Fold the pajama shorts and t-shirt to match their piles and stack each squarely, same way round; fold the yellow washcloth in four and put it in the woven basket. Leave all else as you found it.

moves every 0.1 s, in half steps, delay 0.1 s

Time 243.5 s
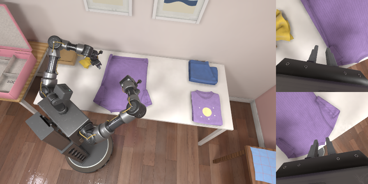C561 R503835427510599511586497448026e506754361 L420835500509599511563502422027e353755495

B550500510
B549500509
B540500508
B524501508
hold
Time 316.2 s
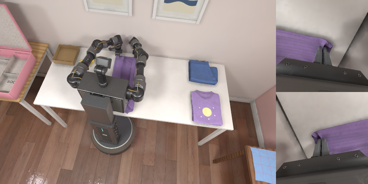C561 R508886569501600500489500401002e516800509 L458886573500600500511500599004e416800531

R499478494 L501476494
R499472490 L501470492
R499472488 L499470490
R499472488 L497472488e484468502
R499474488 L497476488e484468502
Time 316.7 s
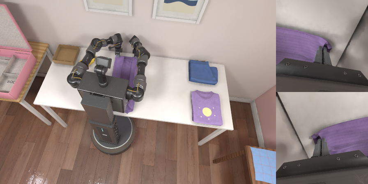C561 R508880567500600500489500401002e520796508 L458880571500600500511500599004e415796531

R499480490 L499480490
R499484492 L501484492
R500492496
hold
hold
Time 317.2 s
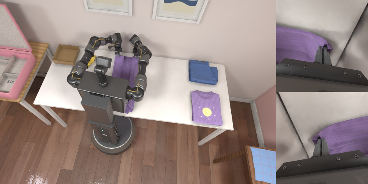C561 R508876565500600500489499401002e523791507 L458876570500600500511500599004e412791531

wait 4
R499488494 L499488494
R500474486 L499474488e486468498
R501456478 L497456478e479452496
R503444471 L498444470e477448495
R500440470502500500500e534442478 L498438468e477448493
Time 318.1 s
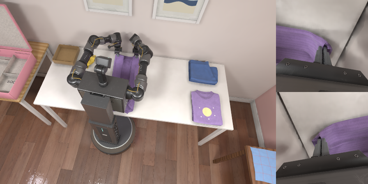C561 R508872563500600499489499401002e526787506 L458872568500600500511500599004e410786531

R502440470e529440476 L498438470e480442488
R502440468e527444477 L498440470e482442484
R502440466e523444475 L500440468500500500500e482446484
R501442462e523442471 L500442462e484446482
R503444459e523446469 L499444460e485446480
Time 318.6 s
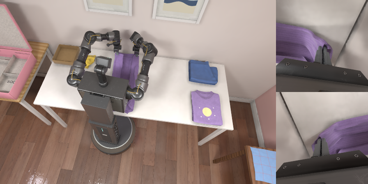C561 R508857555500600501489501401002e534773500 L457857560500600500511500599004e405772528

R503444457 L499446460
R503446457e523454469 L501446460
R503448457e518448466 L503448457
R503452455e520452463 L501450456e489450475
R502454449e524460465 L500454452e489450473
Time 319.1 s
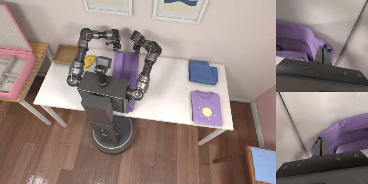C561 R509843545500600501489501401002e540760492 L458843550500600500511500599004e402761524

R500456450e524464465 L500456452e487456475
R503464457e516466468 L501464458
R500474470e507468471 L500474470
R500486484e500478482 L500486484
hold
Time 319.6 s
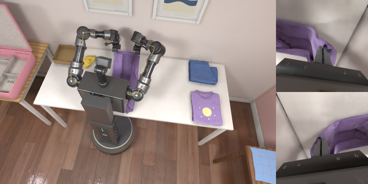C561 R509834534500600501489501401002e544751483 L458834539500600500511500599004e399751518

hold
R500500500
hold
hold
hold
R498498498
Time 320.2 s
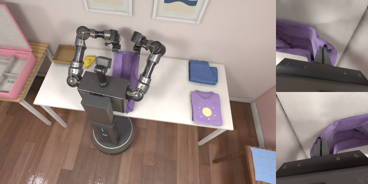C561 R509833533500600500489500401002e544750482 L458833539500600500511500599004e399751518

hold
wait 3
B497500500
B490500500
B479500500
B467500500
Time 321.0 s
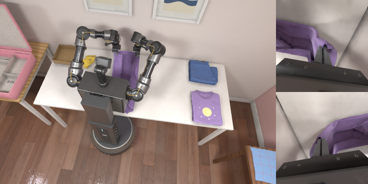C561 R509833531500600500489500401002e543750478 L457834537500600499511501599004e398751514

B456500500
B447500500
B441500500
B436500500
R500500500500502500500 B432500500
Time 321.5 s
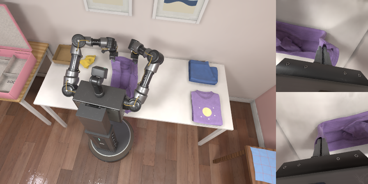C561 R503833505500600500489500401002e537750451 L451833511500600500511500599004e392751487

B431500500
B433500500
B435500501
B443500501
B450500500
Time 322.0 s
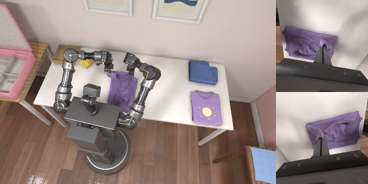C561 R495833470500600501489501401002e529750417 L444833476500600500511500599004e384751453

B458500500
B469500500
B480500500
B492500500
hold
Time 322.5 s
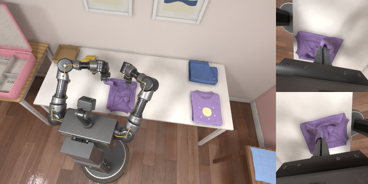C561 R491832454500600501489501401002e526750404 L440833459500600500511500599004e381751439

hold
hold
hold
hold
hold
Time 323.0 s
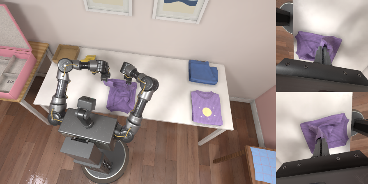C561 R491833454500600500489500401002e526750403 L440833460500600500511500599004e381751439

hold
hold
hold
hold
hold
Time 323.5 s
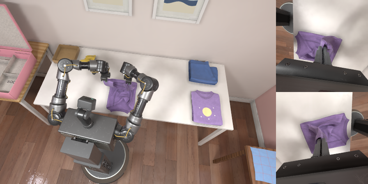C561 R491833454500600500489500401002e526750403 L440833460500600500511500599004e381751439

hold
R503508492 L503508492
R506516481 L506516483
R510528469 L511528471
R516536462 L514536464
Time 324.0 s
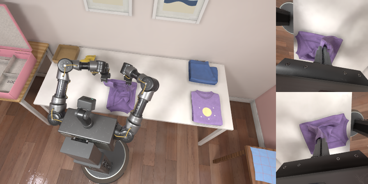C561 R492835453500600500489500401002e528751403 L440835458500600500511500599004e381752440

R517542458 L513540460
R517542458 L513540460
R513542458 L513542460
R511542460 L511542460
R507544461504500500500 L508546463504502500500
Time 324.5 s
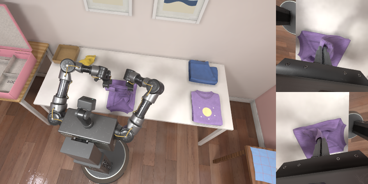C561 R495844443500600500488500401002e538755401 L444844449500600500511500599004e384757442

R504548463506500499500e526518495 L502548466508502499500
R502548466508500499500 L500550466508502499500
R502550468508502499500 L500548466508502499500e519518504
R502550468508502499500 L500548468508502499500
R502550466508502499500 L500550468508502499500
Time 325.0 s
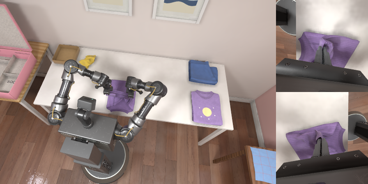C561 R496856434501600506488506401002e543761400 L445856440501600505512495599004e388763445

R500550466506500499500 L498550468506500499500
R498550468504500500500 L496552468504500500500
R496552468 L496552468
R496550470 L496550470
R497544474 L499542476
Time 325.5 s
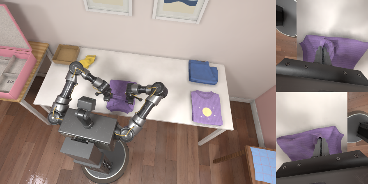C561 R496869426501599510487510401002e546769403 L444869432501599510513490599004e394770446

R498532482e497518512 L498532482
R499516490 L499518490
R500504496
L500500498
hold
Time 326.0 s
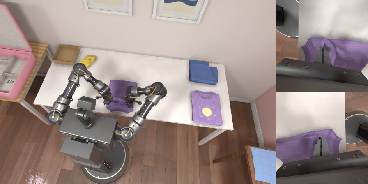C561 R496876422501599510488510401002e545774406 L444876428501599510513490599004e398776447

hold
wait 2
R502502498502500500500 L498500498504500500500
R503504494504500500500 L495502495506500499500
R507506489506500499500 L491504489510500499500
R508506485506500499500 L488506487512500499500
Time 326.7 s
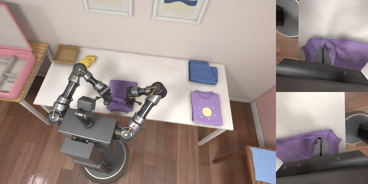C561 R496876421501599511488511401002e546774406 L444876428501599512513488598004e398775446

R508506485506500501500 L488508485514500498500
R508506485506500501500 L488508485514500498500e532492482
R507506487506500499500 L490506487512500499500
R505506489 L493504491508500501500
hold
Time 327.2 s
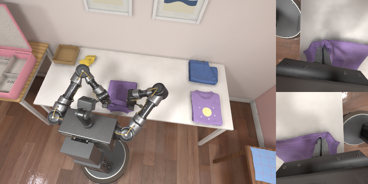C561 R498878418501599516488517402002e548776405 L441878425503597523512477597004e405774443

hold
hold
hold
hold
R500500496498500500519 L500500496498500498518
R499500494496500500500 L499500494496500498500
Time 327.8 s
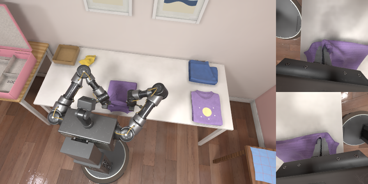C561 R499878417502599517488517402002e548776405 L440878424502597524512476596004e406774443

R499502492494500501500 L501502492494500501500
R497502494494500501500 L501502492494500501500
R497502494494500501500 L501502492494500501500
R497500494494500501500 L501502492494500501500
hold
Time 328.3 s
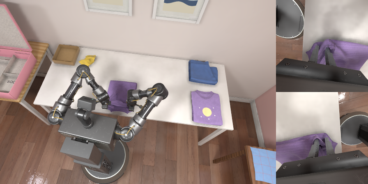C561 R498879416501599512488512402021e548776405 L441879422502598519512481597022e404775444

R500500498 L500500498498500500500
hold
hold
hold
R498488496496500500500 L502488496494500501500
R495474493492500501500 L503476492488500501500
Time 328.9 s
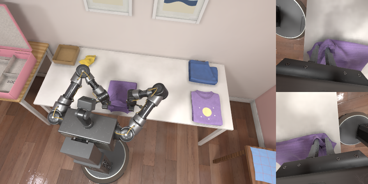C561 R498879415501599511488511401021e548776405 L441879422502598518512482598022e404776444

R491458495488500501500 L505458491484500500500
R490450497488500499500 L505450495482500500500
R493444509490500499500 L507444505484498502500
R496444517e493454479 L506446515488498501500
R499446522496498500500e495456476 L507446523492498501500
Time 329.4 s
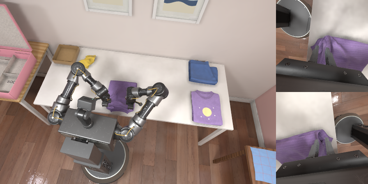C561 R496869415501600503488503401021e547768402 L442869421501600505512495599022e396770445

R497448523496498500500 L507448523494498501500
R496456521 L504454520496498500500
R498468514498500500500 L502466516496500500500
R499484508 L501484508
R500494504
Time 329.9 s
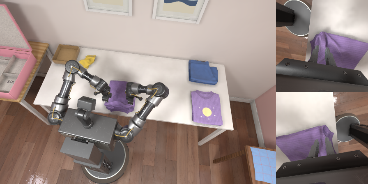C561 R496857420500600500489500401021e546760397 L443857426500600500511500599022e389763444

L502500500
hold
hold
R502500518500500500531 L500502518500500500530
R503502540 L503502542e492500503
